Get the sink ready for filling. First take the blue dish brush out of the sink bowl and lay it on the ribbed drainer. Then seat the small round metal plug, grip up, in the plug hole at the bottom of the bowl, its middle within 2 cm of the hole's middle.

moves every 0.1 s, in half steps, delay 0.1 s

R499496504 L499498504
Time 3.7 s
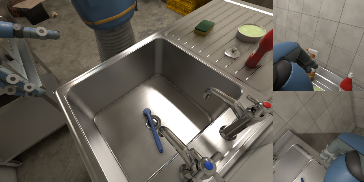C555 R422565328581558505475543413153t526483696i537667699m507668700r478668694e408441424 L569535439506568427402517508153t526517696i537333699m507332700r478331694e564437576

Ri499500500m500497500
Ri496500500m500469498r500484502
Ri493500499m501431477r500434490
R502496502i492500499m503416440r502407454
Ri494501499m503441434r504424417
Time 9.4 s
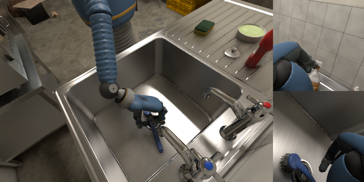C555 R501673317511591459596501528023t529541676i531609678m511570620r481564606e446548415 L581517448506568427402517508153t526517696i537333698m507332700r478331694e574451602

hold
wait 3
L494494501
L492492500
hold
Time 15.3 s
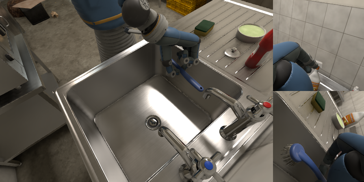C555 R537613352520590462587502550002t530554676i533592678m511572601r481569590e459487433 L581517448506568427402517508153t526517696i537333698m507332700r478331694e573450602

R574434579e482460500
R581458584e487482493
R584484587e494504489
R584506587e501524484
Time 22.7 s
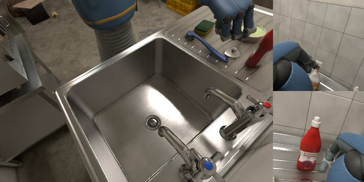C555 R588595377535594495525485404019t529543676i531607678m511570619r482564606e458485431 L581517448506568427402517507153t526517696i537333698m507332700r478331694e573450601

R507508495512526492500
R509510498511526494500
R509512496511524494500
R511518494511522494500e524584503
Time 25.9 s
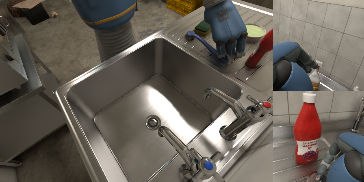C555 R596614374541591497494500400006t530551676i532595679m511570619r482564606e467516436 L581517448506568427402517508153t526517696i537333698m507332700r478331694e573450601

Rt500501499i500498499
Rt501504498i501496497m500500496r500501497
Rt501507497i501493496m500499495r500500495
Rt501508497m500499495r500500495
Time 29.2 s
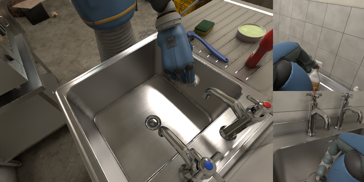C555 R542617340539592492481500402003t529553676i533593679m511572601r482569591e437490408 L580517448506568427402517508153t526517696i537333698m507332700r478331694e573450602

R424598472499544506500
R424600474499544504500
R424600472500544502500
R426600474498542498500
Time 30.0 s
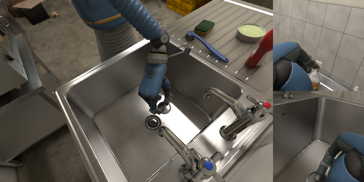C555 R514655329528592474433500426004t530552676i533593679m511572601r482569590e443521408 L580517448506568427402517507153t526517696i537333698m507332700r478331694e573450602

R444576476496514497500
R459558483
R473542490
R488522498
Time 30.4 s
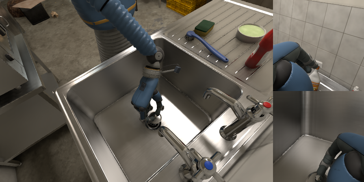C555 R504670324526592470425500434004t530552676i533593679m511572601r482569590e441536408 L580517448506568427402517508153t526517696i537333698m507332700r478331694e573450602

hold
hold
hold
hold
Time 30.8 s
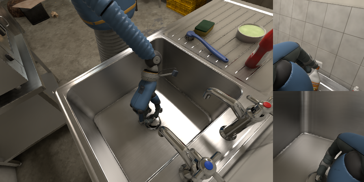C555 R503674323526592469425500434004t530552676i533593679m511572601r482569590e441539408 L581517448506568427402517508153t526517696i537333698m507332700r478331694e573450602

hold
R496500501
R493504503
R491508502
R489508502
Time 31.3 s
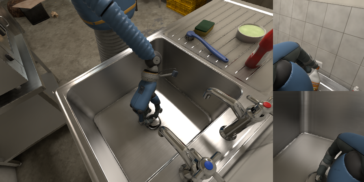C555 R502674323526592470425499434004t530552676i533593679m511572601r482569590e441539408 L581517448506568427402517508153t526517696i537333698m507332700r478331694e573450602

R491508502
R495508503
R497510504
R498510502
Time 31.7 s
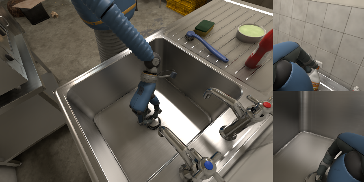C555 R501677323526592469425499434004t530552676i533593679m511572601r482569590e440541408 L580517448506568427402517508153t526517696i537333698m507332700r478331694e573450602

R498510502
R498508502
R498508502
R496508501
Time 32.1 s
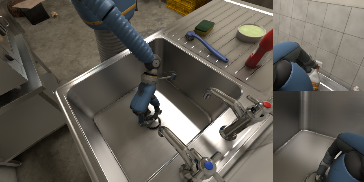C555 R502679323526592469425499434004t530552676i533592678m511572601r482569590e441544409 L581517448506568427402517508153t526517696i537333698m507332700r478331694e573450602

R495496503
R495494503
hold
hold
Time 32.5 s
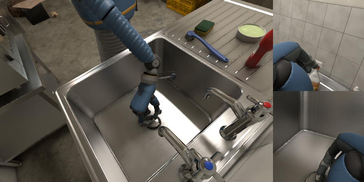C555 R502679323526591469425499434004t531552676i533592678m511572601r482569590e440544409 L581517448506568427402517508153t526517696i537333698m507332700r478331694e573450601

hold
hold
Rt501506498i501495497
Rt500501500i500499500
Rt500499500i500501500
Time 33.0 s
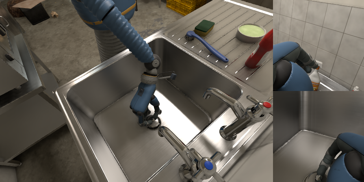C555 R501679323526592469425499434004t531552676i533593678m511572601r482569590e440544409 L581517448506568427402517508153t526517696i537333698m507332700r478331694e573450602

Rt500497500i500502500
Rt500496500i500503500
Rt500495500i499507499m500500502r500499502
Rt500495500i499509500m500499509r500498507
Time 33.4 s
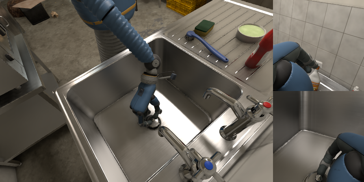C555 R501679323526592469425499434009t530548676i533596679m511572601r482569590e440544409 L581517448506568427402517508153t526517696i537333698m507332700r478331694e573450602

Rt500498500m500497512r500496510
Rt499500500i499503500m500498512r500497511
Rm499500508r500498508
R498492502t499497500i499503500m499501505r500500505
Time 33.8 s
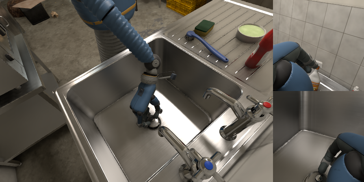C555 R501679323526592469425499434015t530546676i531604678m511569615r482565602e440544409 L581517448506568427402517508153t526517696i537333698m507332700r478331694e573450602

R498474502t500497500m500501503r500500503
R496450501
R496418501
R496394501
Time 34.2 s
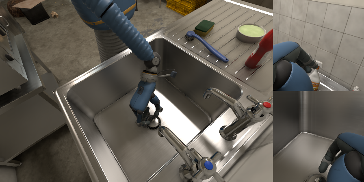C555 R501674323527591469425499434019t529543676i531607679m511570619r482565606e440540408 L581517448506568427402517508153t526517696i537333698m507332700r478331694e573450602

R495378503
R491372506
R487372514505500503500
R482372519
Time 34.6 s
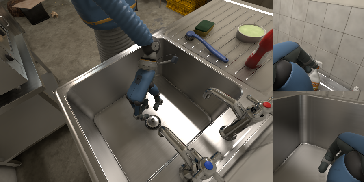C555 R501653324527591469425499434019t530543676i531607679m511570619r482565606e437520404 L580517448506568427402517508153t526517696i537333698m507332700r478331694e573450602

R479372522
R478374526505502503500
R476374526
R478374526505502505500e470412508
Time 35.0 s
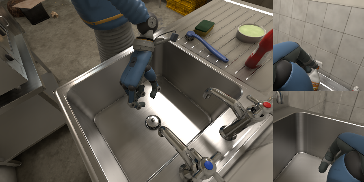C555 R498630329526592470425500434020t530543676i531607679m511570619r482565606e431498402 L580517448506568427402517508153t526517696i537333698m507332700r478331694e573450602

R477374524505500505500e471414512
R481378523
R482388519
R485406515
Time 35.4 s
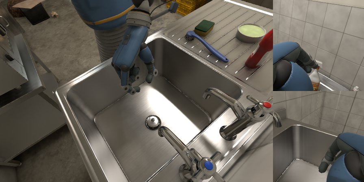C555 R494608333525593472425500434020t530543676i531607679m511570619r482565606e424479404 L581517448506568427402517508153t526517696i537333698m507332700r478331694e573450602

R487430512
R490452508
R493474505
hold
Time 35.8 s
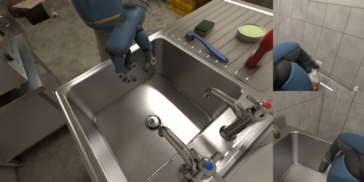C555 R492596335524593472425500434020t530543676i531607679m511570619r482565606e419469406 L580517448506568427402517508153t526517696i537333698m507332700r478331694e573450602

hold
hold
hold
hold
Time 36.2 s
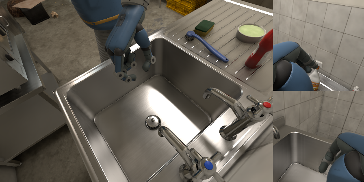C555 R492596335524593473425500434020t530543676i531607679m511570619r482565606e418469407 L581517448506568427402517508153t526517696i537333698m507332700r478331694e573450602

R498498500
hold
hold
hold
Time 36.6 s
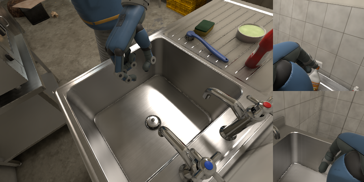C555 R493596335524593473425500434020t530543676i531607679m511570619r482565606e419469407 L581517448506568427402517508153t526517696i537333698m507332700r478331694e573450602

hold
hold
hold
hold
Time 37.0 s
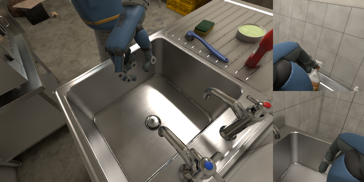C555 R493596335524593473425500434020t530543676i531607679m511570619r482565606e419469407 L581517448506568427402517508153t526517696i537333698m507332700r478331694e573450602

hold
hold
hold
hold
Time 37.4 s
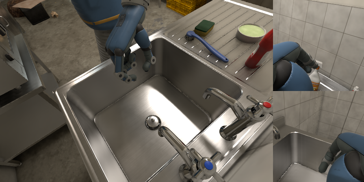C555 R493596335524593473425500434020t530543676i531607679m511570619r482565606e419469407 L581517448506568427402517508153t526517696i537333698m507332700r478331694e573450602

hold
hold
hold
hold
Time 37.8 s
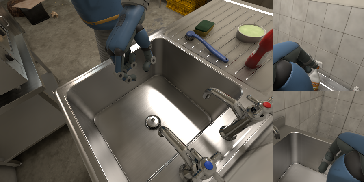C555 R493596335524593473425500434020t530543676i531607679m511570619r482565606e419469407 L581517448506568427402517508153t526517696i537333698m507332700r478331694e573450602

hold
hold
hold
hold
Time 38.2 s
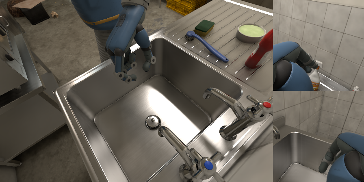C555 R493596335524593473425500434020t530543676i531607679m511570619r482565606e419469407 L581517448506568427402517508153t526517696i537333698m507332700r478331694e573450602

done
